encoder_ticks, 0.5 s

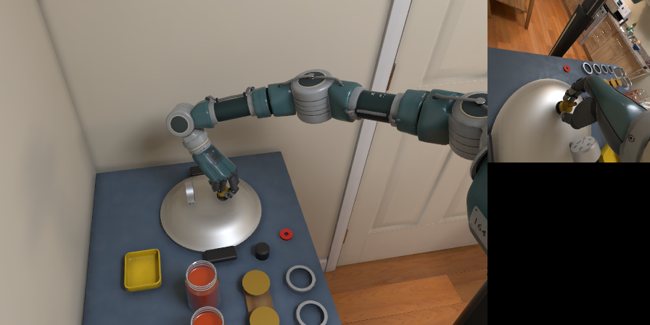R joints 69 49 -81 40 107 -105 -147, 501 -426 89, 1 1 -100, -72 69 -1, 22, tips 14 28 124, 24 65 125, 7 66 126, -10 43 56, -22 42 51. Torso joints 772. Base. Camera 584 342 944, -13 -70 -70, -98 18 0
2834,2611,1126,2502,3267,848,379,22,14,28,124,24,65,125,7,66,126,-10,43,56,-22,42,51,772,0,0,2048

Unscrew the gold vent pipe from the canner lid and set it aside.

2840,2613,1128,2509,3268,842,392,7,14,45,119,22,54,122,6,55,122,-11,44,55,-22,41,51,772,0,0,2048
